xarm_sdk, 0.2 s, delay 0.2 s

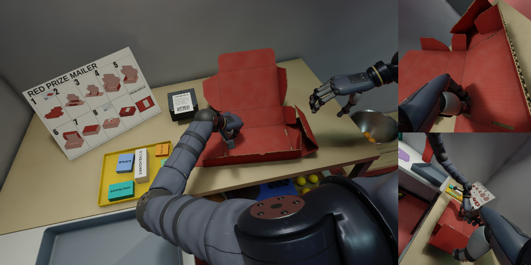R 441 -144 177, 10 32 -94, 28 90 34, 71, tips 15 4 124, 21 90 125, 4 90 125, -12 91 122, -28 92 108. L 578 118 19, 21 2 -98, -32 95 -5, 0, tips 15 -39 125, 21 -51 126, 4 -51 126, -13 -51 122, -28 -57 109. Base. Camera 7 307 739, 66 -8 -75, -26 -96 -13
right.set_servo_cartesian([440.6, -144.3, 177.2, 160.4, -0.2, 162.7])
right.set_gripper_position(627)
right.move_thumb(15.4, 4.0, 124.1)
right.move_index(20.8, 89.8, 125.4)
right.move_middle(4.2, 90.0, 125.2)
right.move_ring(-12.2, 90.5, 121.9)
right.move_little(-27.9, 91.7, 108.4)
left.set_servo_cartesian([577.9, 118.3, 19.0, -177.0, 12.0, -160.6])
left.set_gripper_position(0)
left.move_thumb(15.0, -39.4, 125.0)
left.move_index(20.7, -51.1, 125.9)
left.move_middle(3.9, -50.7, 125.9)
left.move_ring(-13.0, -50.6, 122.0)
left.move_little(-27.6, -56.7, 108.9)
base.move(0.0, 0.0, 0.0)

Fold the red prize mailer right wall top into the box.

right.set_servo_cartesian([441.3, -143.9, 176.5, 160.4, -0.3, 162.7])
right.set_gripper_position(635)
right.move_thumb(15.4, 3.9, 123.9)
right.move_index(20.8, 90.1, 125.4)
right.move_middle(3.8, 89.9, 125.2)
right.move_ring(-12.2, 91.2, 121.5)
right.move_little(-27.8, 91.7, 108.6)
left.set_servo_cartesian([578.8, 120.2, -3.1, -177.2, 11.7, -160.1])
left.move_thumb(16.1, -51.1, 121.0)
left.move_index(20.8, -45.3, 123.4)
left.move_middle(3.9, -47.6, 124.4)
left.move_ring(-12.9, -50.8, 121.9)
left.move_little(-27.6, -53.2, 108.9)
base.move(-0.2, 0.0, 0.0)
